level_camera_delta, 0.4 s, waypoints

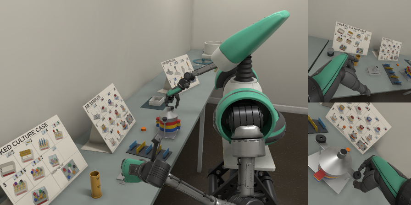R 107 694 1708, 0 100 1, -100 0 7, 21, tips 15 22 124, 15 71 125, 6 43 74, -10 40 65, -21 39 59. L -62 586 878, 16 57 81, 98 1 -19, 68, tips 15 9 124, 15 -103 125, 6 -44 74, -10 -40 66, -21 -39 60. Base. Camera 828, 0 36 93, 100 1 0

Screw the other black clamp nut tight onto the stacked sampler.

R498501499500419500499t500499500i500500500m500500499r500500500l500500499 L499500500500500500499t500500500i500500500m500500500r500500500l500500500 B500500500
